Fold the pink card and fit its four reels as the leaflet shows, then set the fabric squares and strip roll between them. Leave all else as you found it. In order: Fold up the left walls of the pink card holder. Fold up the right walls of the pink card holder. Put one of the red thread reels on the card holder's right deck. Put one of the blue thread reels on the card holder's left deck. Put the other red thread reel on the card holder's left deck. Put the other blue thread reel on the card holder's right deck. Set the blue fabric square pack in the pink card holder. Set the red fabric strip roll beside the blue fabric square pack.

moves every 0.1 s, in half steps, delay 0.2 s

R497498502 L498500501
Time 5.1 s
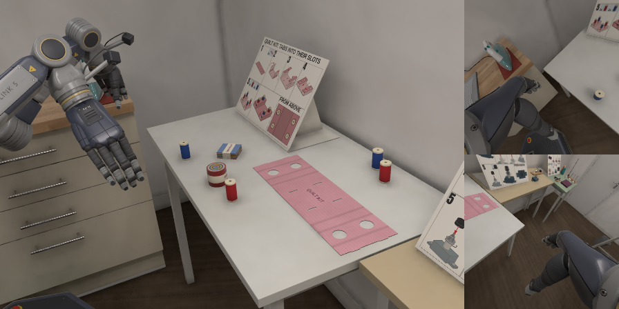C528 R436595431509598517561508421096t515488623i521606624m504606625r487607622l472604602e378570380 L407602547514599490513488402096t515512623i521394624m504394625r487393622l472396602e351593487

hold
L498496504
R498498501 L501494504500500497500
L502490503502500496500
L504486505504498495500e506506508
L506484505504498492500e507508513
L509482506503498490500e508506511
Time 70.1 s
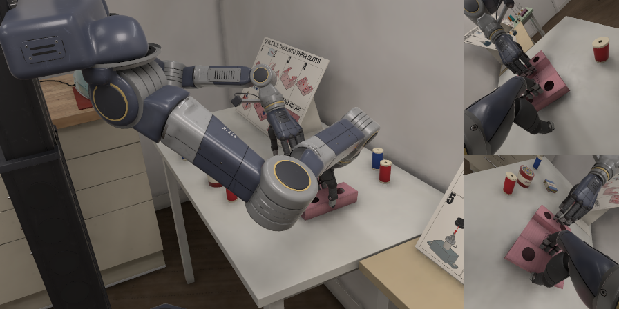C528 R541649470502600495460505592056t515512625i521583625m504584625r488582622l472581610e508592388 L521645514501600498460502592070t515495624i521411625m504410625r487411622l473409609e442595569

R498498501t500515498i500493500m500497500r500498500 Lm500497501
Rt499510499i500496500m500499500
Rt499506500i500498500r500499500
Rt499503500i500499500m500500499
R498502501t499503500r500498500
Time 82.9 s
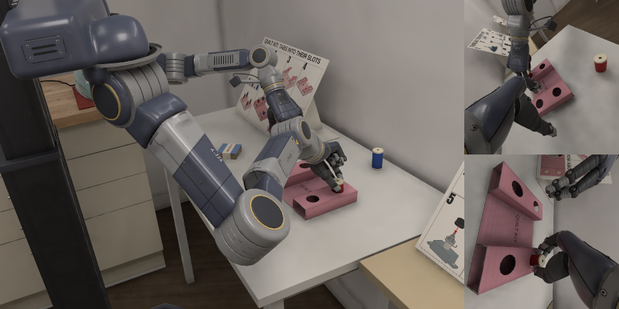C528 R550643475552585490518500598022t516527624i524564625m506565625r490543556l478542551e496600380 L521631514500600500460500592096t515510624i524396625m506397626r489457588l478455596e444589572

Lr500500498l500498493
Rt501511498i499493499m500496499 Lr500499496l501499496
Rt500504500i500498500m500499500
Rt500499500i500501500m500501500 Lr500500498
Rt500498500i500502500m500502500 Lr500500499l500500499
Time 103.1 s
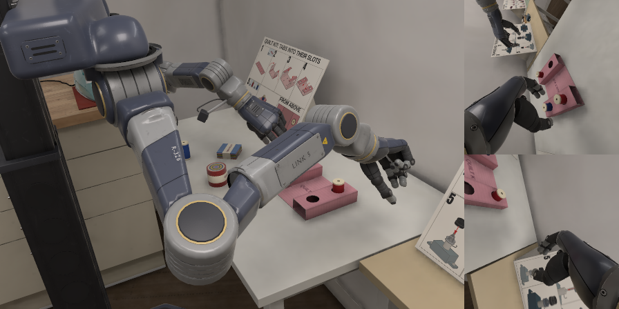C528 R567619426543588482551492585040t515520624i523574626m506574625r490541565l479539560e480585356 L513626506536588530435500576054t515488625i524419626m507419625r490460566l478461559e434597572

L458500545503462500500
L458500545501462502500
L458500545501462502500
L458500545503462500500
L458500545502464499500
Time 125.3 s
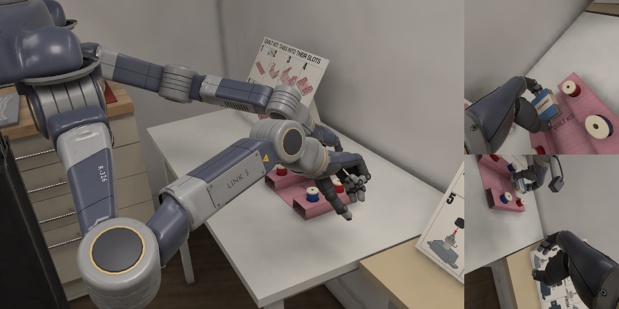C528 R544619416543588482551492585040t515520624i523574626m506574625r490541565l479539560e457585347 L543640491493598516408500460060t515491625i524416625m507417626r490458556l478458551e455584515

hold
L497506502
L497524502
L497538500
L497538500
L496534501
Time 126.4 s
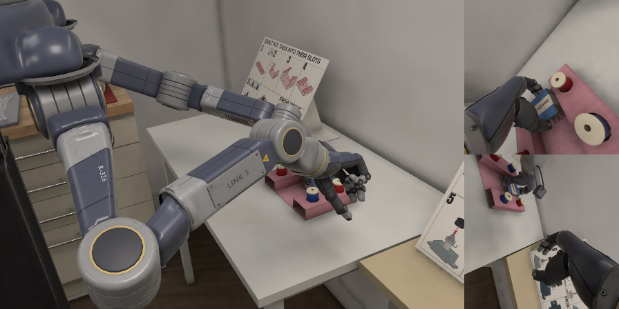C528 R544619416543588482551492585040t515520624i523574626m506574625r490541565l479539560e457585347 L543651491493598516408500460060t515491625i524416625m507417626r490458556l478458551e454587512

hold
Lt500492500i500503500m500505499
Lt500499500i500501500m500501500
Lt500501500i500499500m500499500
L497498502t500502500i500497500m500497500
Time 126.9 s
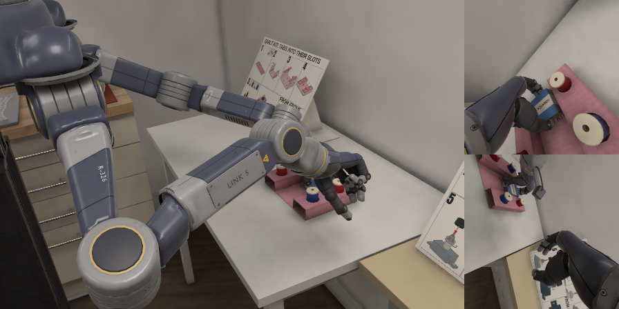C528 R544619416543588482551492585040t515520624i523574626m506574625r490541565l479539560e457585347 L543651491493598516408500460061t515492625i524416626m507416626r490458556l478458551e454588512

Lt500503500i500496500m500496500
Lt500505500i500494500m500493500r500501502l500501501
Li500496500m500495500r500500504
Lr500501503l500502505
L497478500r500501506l500501504
L497436500e508476519
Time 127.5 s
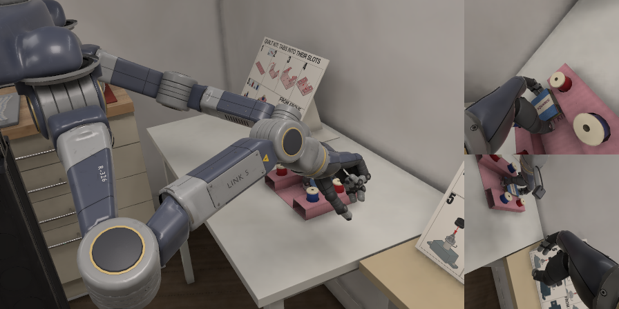C528 R544619416543588482551492585040t515520624i523574626m506574625r490541565l479539560e457585347 L543651491493598516408500460073t515497625i524409626m507409626r490458559l478460552e454588512

L492402503t500505500i500495500m499495500r500501505l501500502
L484394504r500500502
L472412505500506500500r500500502l501500502
L462446505504522499500l500500502
L456476507509532499500
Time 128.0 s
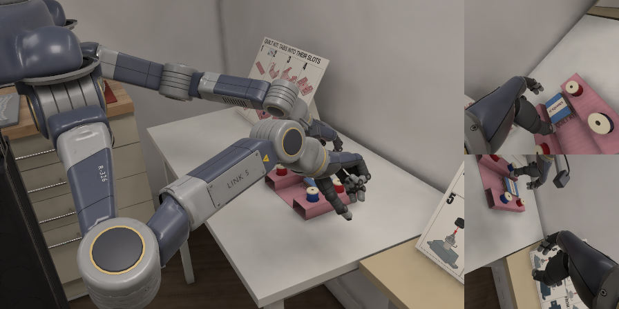C528 R544619416543588482551492585040t515520624i523574626m506574625r490541565l479539560e457585347 L541631491494598516408501461083t515502625i524405626m506404626r490460565l479461557e455582521

L445492510510536497500l500500501e471518563
L438496510510536497500
L435498510509536499500
L437500508509536499500
L435502510509536499500
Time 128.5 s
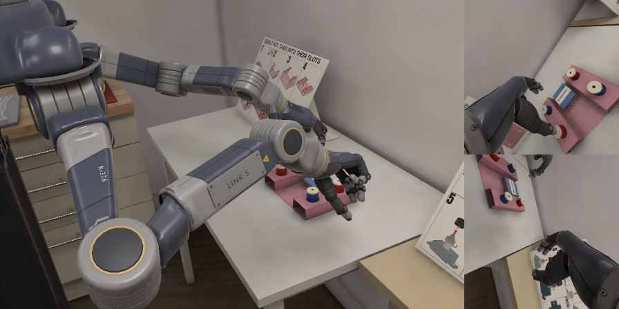C528 R544619416543588482551492585040t515520624i523574626m506574625r490541565l479539560e457585347 L528626494503597525401505490084t515503625i524404626m506404626r490460566l479461559e446588538

L435500510509536499500e453510551
L437500511509536499500e453504551
L437500511509536499500
L435500510509536499500
L437500511509534499500
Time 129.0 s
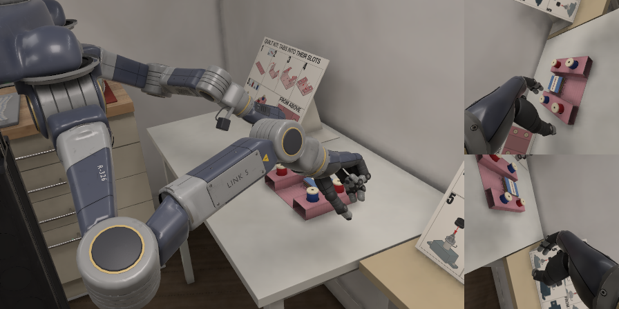C528 R544619416543588482551492585040t515520624i523574626m506574625r490541565l479539560e457585347 L511626497515594530404507526084t515503625i524404626m506404626r490460566l479461559e432592553

L437500511509534499500
L437500511509536499500e443486544
L437500511509536499500e441478545
L438502513509536499500e442474542
L441504513509536499500e442470539
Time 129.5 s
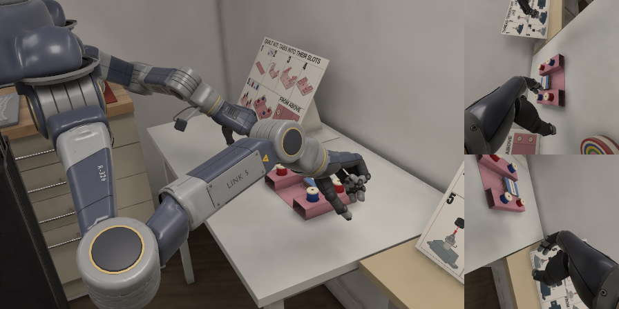C528 R544619416543588482551492585040t515520624i523574626m506574625r490541565l479539560e457585347 L495626499528591531418506557084t515503625i524404626m506404626r490460566l479461559e415590565

L445504513510536497500e444462538
L451506511510536497500
L452516515507528500500
L448532523503516500500
L452542525
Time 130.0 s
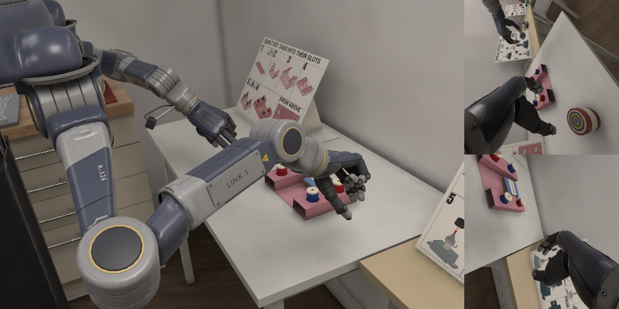C528 R544619416543588482551492585040t515520624i523574626m506574625r490541565l479539560e457585347 L480627502541587528442501582084t515503625i524404626m506404626r490460566l479461559e400580575

L465542520
L481532514
L493518507
hold
hold
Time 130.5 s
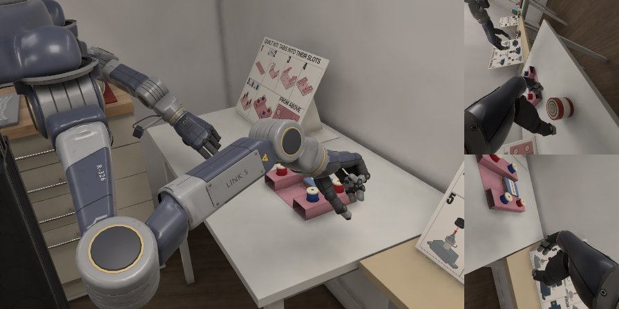C528 R544619416543588482551492585040t515520624i523574626m506574625r490541565l479539560e457585347 L471637508542587527446500584084t515503625i524404626m506404626r490460566l479461559e387582575

hold
L499520506t500498500i500502500m500503500
L503540510t500496500i500504500m500504500
L504538509i500504500m500504500
L502526503t499500500i500499500m501500500
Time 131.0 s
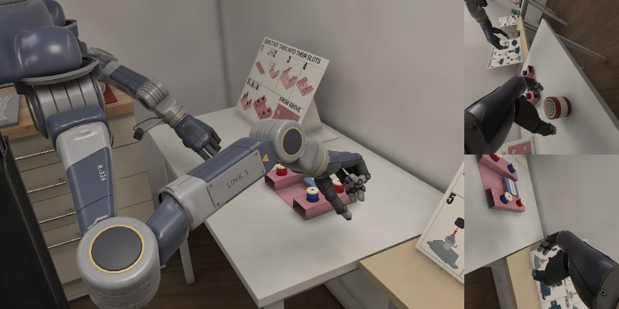C528 R544619416543588482551492585040t515520624i523574626m506574625r490541565l479539560e457585347 L472641508542587527446500584081t515501625i524406626m506405626r490460566l479461559e387584574

L500514500t500495500i500502500m500503499r500500499
Lt500498500i500501500m500501500r500500499
Lt500497500m500502500
Lt500501500m500499500r500500501
Lr500500501
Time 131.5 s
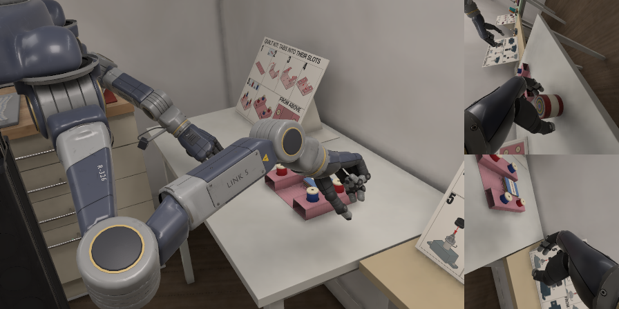C528 R544619416543588482551492585040t515520624i523574626m506574625r490541565l479539560e457585347 L472646509542587527446500584074t515497625i524409626m506409625r490460566l479461559e386585574

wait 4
L500500500
hold
hold
hold
Lt500494500i500507500m500509500
Lt500490500i500511500m500512500
Lt500490500i500511500m500512500
